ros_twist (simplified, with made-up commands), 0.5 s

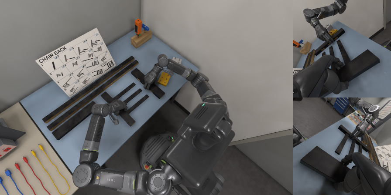R 481 -207 16, 0 0 -100, 3 100 0, 54, tips 15 9 125, 24 77 126, 6 78 125, -10 40 61, -21 40 55. L 479 86 17, 0 0 -100, 0 100 0, 39, tips 15 -19 124, 23 -73 125, 6 -73 125, -10 -40 60, -21 -40 54. Base. Camera 175 234 930, 25 -35 -90, -71 -70 7

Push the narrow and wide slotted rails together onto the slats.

right_twist: {linear: {x: -0.007, y: 0.059, z: 0.002}, angular: {x: 0.00, y: 0.00, z: 0.04}}
right_gripper: {position: 0.039}
right_thumb: {thumb_x: 0.000, thumb_y: 0.000, thumb_z: 0.000}
right_index: {index_x: 0.000, index_y: 0.000, index_z: 0.000}
right_middle: {middle_x: 0.000, middle_y: 0.000, middle_z: 0.000}
right_ring: {ring_x: 0.000, ring_y: 0.002, ring_z: -0.008}
right_little: {little_x: -0.001, little_y: 0.000, little_z: -0.003}
left_twist: {linear: {x: 0.000, y: 0.000, z: 0.000}, angular: {x: 0.00, y: 0.00, z: 0.00}}
left_gripper: {position: 0.024}
left_thumb: {thumb_x: 0.000, thumb_y: 0.000, thumb_z: 0.000}
left_index: {index_x: 0.000, index_y: 0.000, index_z: 0.000}
left_middle: {middle_x: 0.000, middle_y: 0.000, middle_z: 0.000}
left_ring: {ring_x: -0.002, ring_y: -0.003, ring_z: -0.005}
left_little: {little_x: -0.001, little_y: -0.003, little_z: -0.006}
cmd_vel: {linear: {x: 0.000, y: 0.000}, angular: {z: 0.000}}
